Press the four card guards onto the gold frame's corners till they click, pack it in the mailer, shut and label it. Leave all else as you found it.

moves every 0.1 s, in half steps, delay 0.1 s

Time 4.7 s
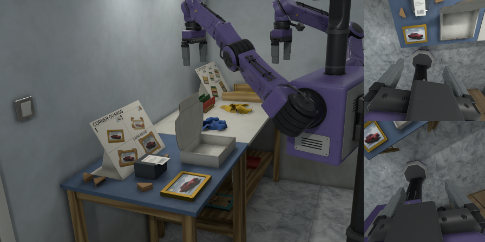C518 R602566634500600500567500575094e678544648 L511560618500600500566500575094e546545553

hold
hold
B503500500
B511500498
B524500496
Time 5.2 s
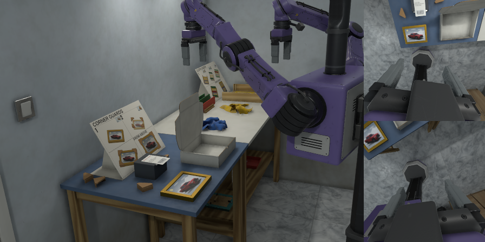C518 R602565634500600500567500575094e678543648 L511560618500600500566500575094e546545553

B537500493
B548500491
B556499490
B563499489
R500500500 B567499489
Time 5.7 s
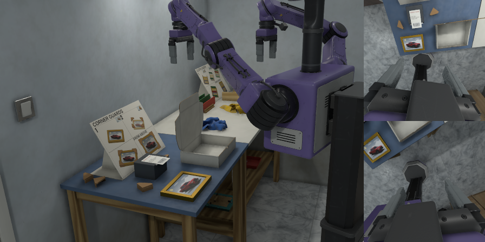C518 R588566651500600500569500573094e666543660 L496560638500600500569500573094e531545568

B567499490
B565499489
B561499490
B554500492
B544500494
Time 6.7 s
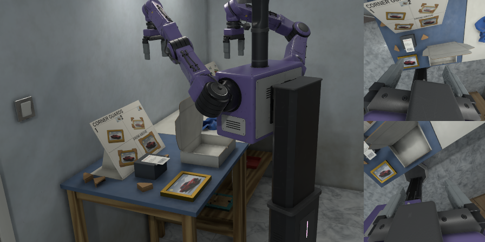C518 R560566685500600500572500569094e638543691 L468561676500600500572500569094e498545607

hold
hold
hold
hold
hold
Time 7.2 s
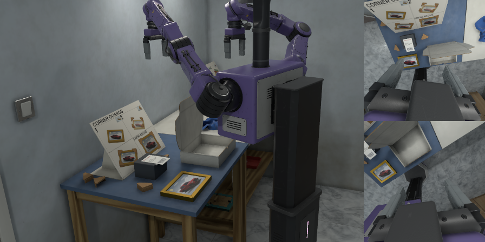C518 R561566684500600500572500569094e638543691 L469560676500600500572500569094e498545607

hold
hold
L500500500
hold
hold
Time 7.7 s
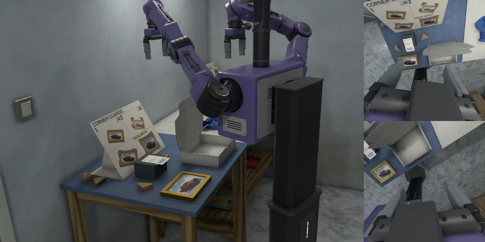C518 R561565684500600500572500569094e638543691 L469560675500600500572500569094e498545607

L501510498500492500500e498470482
L498528496500480500500e503440458
L493546493500470500500
L489560492500464500478
L484592496502448501500
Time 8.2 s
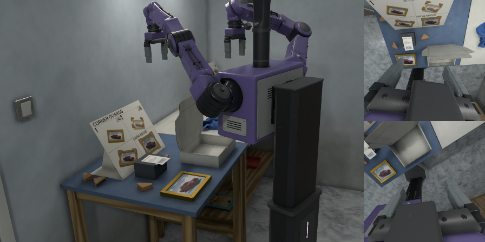C518 R561565684500600500572500569094e638543691 L469566675500600500563500577093e499537602

L480626500502432501486
L477650501500418500500
L476658502500416500500e498508506
L479660502500414500500e489520515
L481662499502414501500e479526515
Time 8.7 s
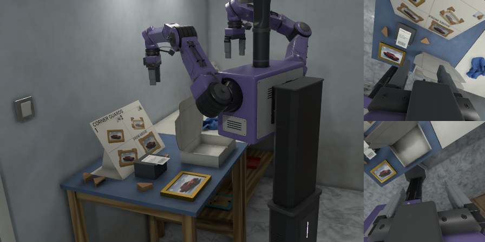C518 R561565684500600500572500569094e638543691 L464594675500600499515501599066e500533599

L488662496502418501500e483534520
L492662494502428501500e476542522
L499662494500444500500e480550528
L505662494500462500500e476554527
L513662492500478500500e476560527
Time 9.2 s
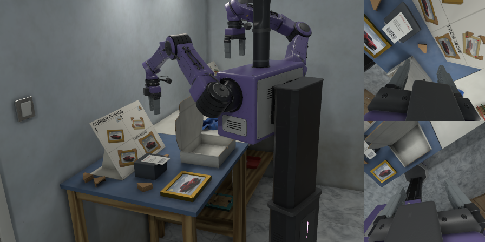C518 R561565684500600500572500569094e638543691 L462629674500600499462501592066e496541603

L517660493
L520658492503496500500
L520652492e481580526
L517628493e480572518
L514600495
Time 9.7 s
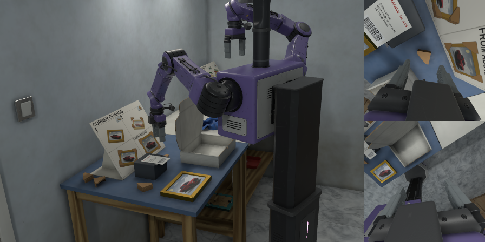C518 R561566684500600500572500569094e638543691 L465664672500600500455501589066e491556610

L507558497
L503526500
hold
hold
hold
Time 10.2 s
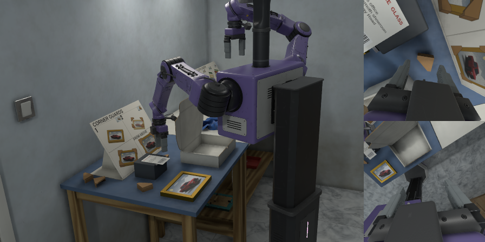C518 R561565684500600500572500569094e638543691 L466674671500600500455500589066e490564612

L500524503500498500500
L499546504
L499560504
L498554503500498500500
L499546502
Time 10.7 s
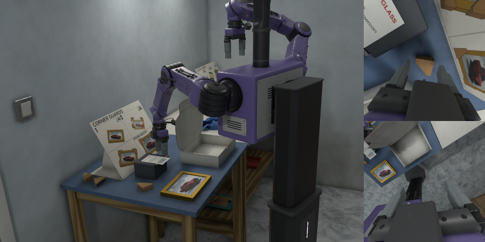C518 R561565684500600500572500569094e638543691 L466681672500600500454500589066e489570613

L499536502
L500522500
L500510500
hold
L500502500500500500497
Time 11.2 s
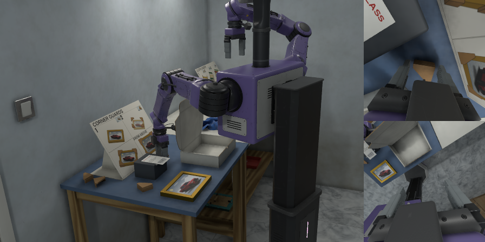C518 R561565684500600500572500569094e638543691 L466687672500600500454500589066e489576614

L500500500
hold
L500500500500500500497
hold
L500500500500500500497
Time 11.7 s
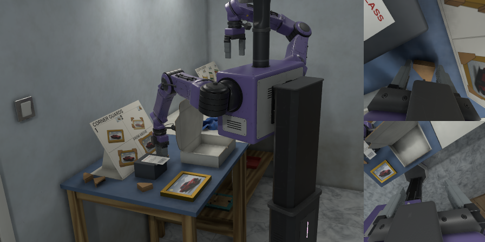C518 R561565684500600500572500569094e638543691 L466687672500600500454500589060e489577614

hold
L500498500500500500497
hold
L501500498500500500497
hold
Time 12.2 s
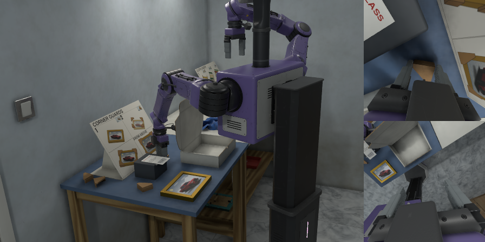C518 R561565684500600500572500569094e638543691 L466687672500600500454500589052e489577614

L501500498500500500497
L500500500
L500500500500500500497
L500500500500500500497
hold
L500500500500500500497
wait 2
Le494500495
Le483502490
Le472506485
